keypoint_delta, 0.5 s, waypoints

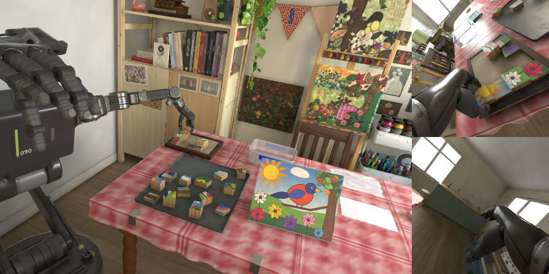R -160 151 320, 56 77 -31, 70 -63 -32, 96, tips 15 -12 123, 21 106 124, 4 106 125, -13 107 122, -28 104 102. L -35 651 1518, 0 100 1, -95 0 32, 31, tips 15 -15 125, 15 -78 125, 6 -43 72, -10 -40 62, -22 -39 56. Base. Camera 702, 5 41 91, 99 -12 0

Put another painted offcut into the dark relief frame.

R500501500t500500500i500500500m500500500r500500500l500500500 L489470431501500513503500483t500505500i500494500m500499502r500499504l501501504 B500500500
